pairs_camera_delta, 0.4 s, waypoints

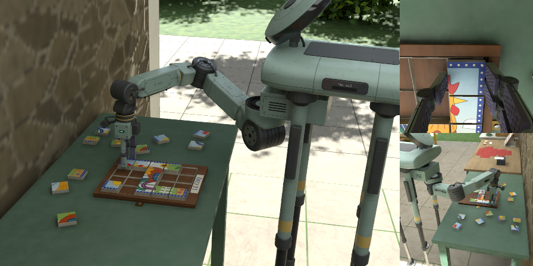R -251 89 1744, -3 91 41, 17 -40 90, 49. Base. Camera 1676, 2 -91 -41

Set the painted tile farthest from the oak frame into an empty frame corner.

position x=+0 y=+1 z=+1 grip=+15 | base forward=+0 left=+0 turn_left=+0.0
